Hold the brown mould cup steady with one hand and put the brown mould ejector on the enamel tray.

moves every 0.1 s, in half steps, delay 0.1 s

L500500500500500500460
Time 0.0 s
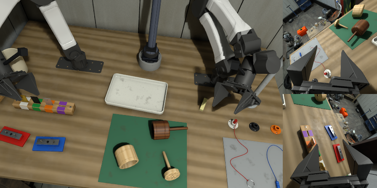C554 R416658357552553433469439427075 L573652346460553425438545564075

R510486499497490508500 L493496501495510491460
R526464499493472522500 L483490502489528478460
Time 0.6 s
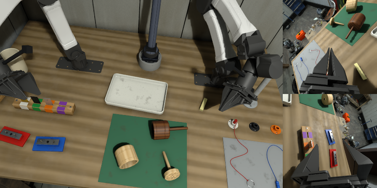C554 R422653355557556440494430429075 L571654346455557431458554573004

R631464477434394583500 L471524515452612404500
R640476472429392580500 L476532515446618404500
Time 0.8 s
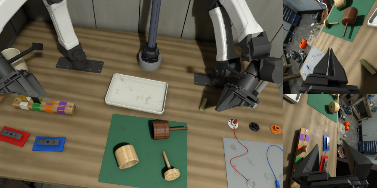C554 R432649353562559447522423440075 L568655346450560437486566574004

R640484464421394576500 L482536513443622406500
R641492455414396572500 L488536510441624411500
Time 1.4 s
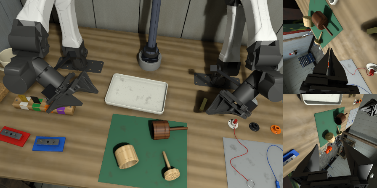C554 R470648350570565472571433522075 L562661347442570458570569519004

R660520423394398539500 L504538489435638437500
R663526423393398532500 L504536483435642443500
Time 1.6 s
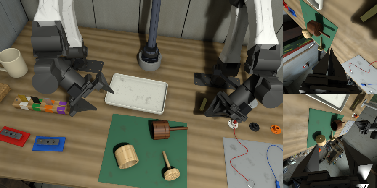C554 R482648348572566477566446553075 L561663347441573466580558487004

R660532426390398526500 L505532478434642448500
R657536425388398520500 L503530473435644455500
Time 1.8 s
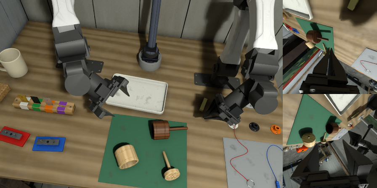C554 R495651346573566482552464577075 L560666346440576474577545455004

R642548438394402512500 L501528470438638461500
R621564459408408503500 L498526473444628469500
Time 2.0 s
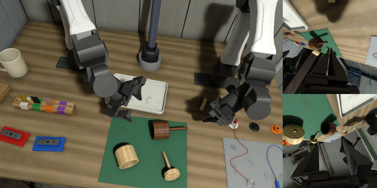C554 R506655344574566487531483593075 L560668344441579482562530427004

R591566474422422498500 L497520479452610475500
R561558479438438495500 L497514484463588482500
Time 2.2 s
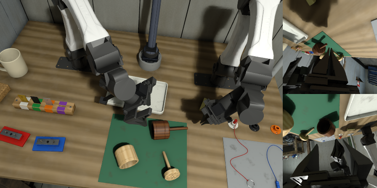C554 R515659342576564490511502599075 L559670342442580489540516410004

R537550484458458497500 L500506484471562488500
R523536483 L500502482478538490500
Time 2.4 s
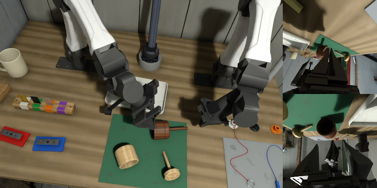C554 R519663342577563492497515599075 L558671341443582493521507402004

R517522486482484497500 L501498480484522493500
hold
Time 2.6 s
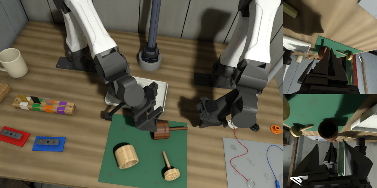C554 R520665340578563492492522597075 L558671340443582494513502401004

L500496484
hold
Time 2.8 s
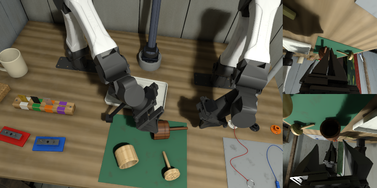C554 R520664339578562492491524597075 L558671340444582494511500401004

hold
R510530505499494498500 L495514497497502497500
R514546507499492496500 L488540510502500496500
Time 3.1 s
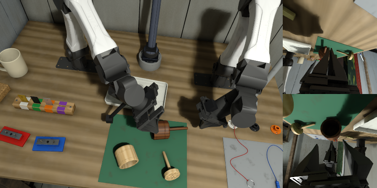C554 R520664339578562491491525596075 L558671340444582494510500401004

R518564508 L480558517503498495500
R521576509499490496500 L476568521
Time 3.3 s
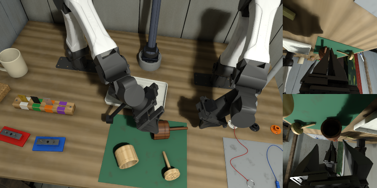C554 R520665339579561491491526596075 L558672340444582494509499400004

R521574506 L479560515
R521562500497492497500 L480540499
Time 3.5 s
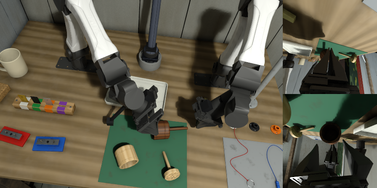C554 R521670340579561492490525596075 L556676343444583497508501400004

R520548496 L487524488
R517536496 L491518487496496498500
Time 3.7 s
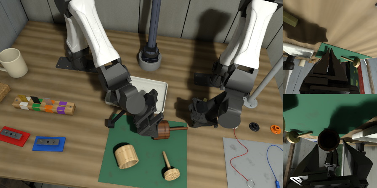C554 R521675340578562493489524596075 L555679345445583497509503400004

R513530500
hold
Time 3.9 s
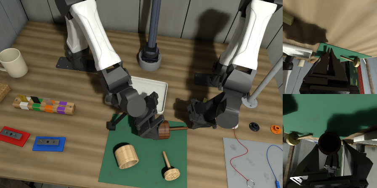C554 R522676339579561493489525596075 L553679343445583496509501400004

hold
hold
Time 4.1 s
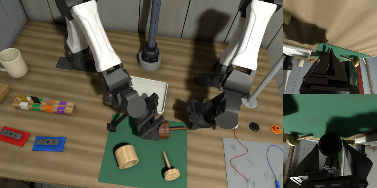C554 R523677338579561492489526596075 L553680343444583495509501400004

R507520508500496497482 L498514501
L484512503503500503500
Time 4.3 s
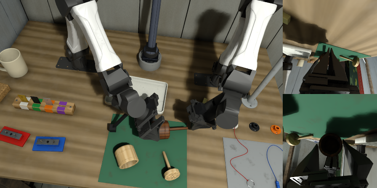C554 R523677338579560492489527596075 L553680343444583495510500400004

R506520510503496500500 L466508503503500513500
R502520514505496503500 L450506501503500519500
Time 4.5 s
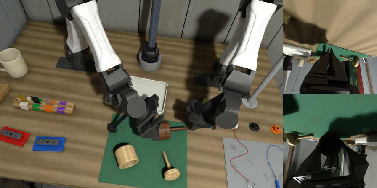C554 R523677338580560492489527596064 L553680343444583495509500400004

R499520517510498505500 L438504498502500527500
R497520518510498505490 L432504498500500531500
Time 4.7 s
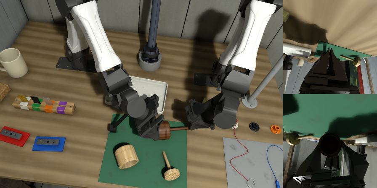C554 R523677338580560492489527596064 L551679343443582495509501400004

L429502498500500534500
L429500495500500534500
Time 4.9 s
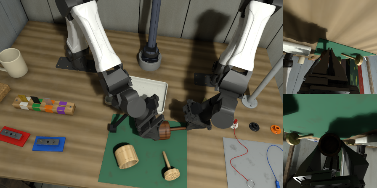C554 R523677338580560492489527596064 L547679342438579495509501400004

L427498494500502534500
L432498495502502530500
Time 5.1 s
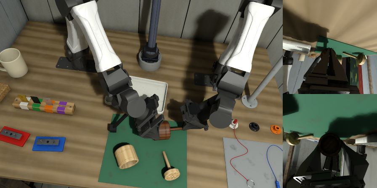C554 R523677338580560492489527596064 L544679342434575494509501400004

L439498497501502526500
L453498498
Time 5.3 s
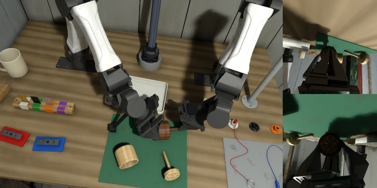C554 R523677338579560492489527596064 L540679342430571494509501400004

R497520518510498505500
hold
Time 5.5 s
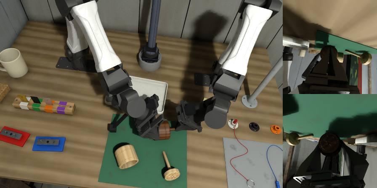C554 R523677338579560492489527596064 L537679341428569494510502401004

hold
hold
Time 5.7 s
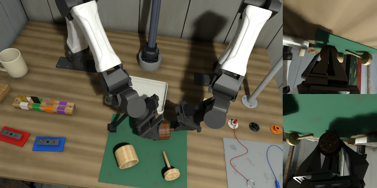C554 R523677338579560492489527596064 L537679341427568494510503401004

L489500499498504510540
L496502498496504511540
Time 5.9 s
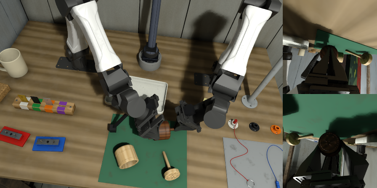C554 R523677338579560492489527596064 L537679341427568494511503401004

L499502496495504512540
L497504497495502512534
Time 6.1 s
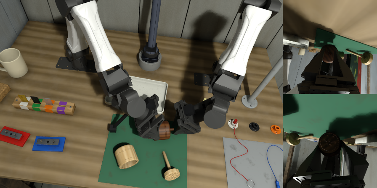C554 R523677338579560492489527596064 L536679341426567494510502401041

L485504495
L470500489494502508500
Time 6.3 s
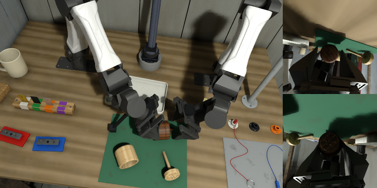C554 R523677338579560492489527596064 L537679341425566494510503401075

L453492479492500507500
L442488476493498504500
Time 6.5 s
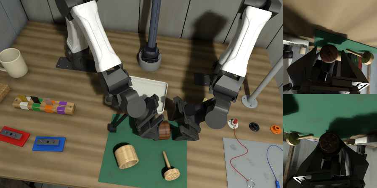C554 R523677338579560492489527596064 L536679341424564493510501400075

L444488475
L451486468491496502500
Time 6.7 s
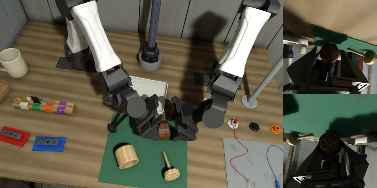C554 R523677338579560492489527596064 L533679341423564495508501400075

L464484468
hold
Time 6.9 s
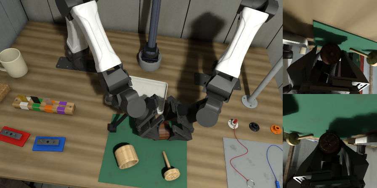C554 R523677338579560492489527596064 L529679341423564494508501400075

L485492476
hold
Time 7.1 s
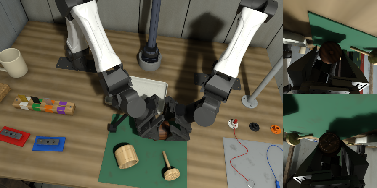C554 R523677338579560492489527596064 L528678340423563494508500400075

R500520518510498505510 L487494479496496501481
L490494479
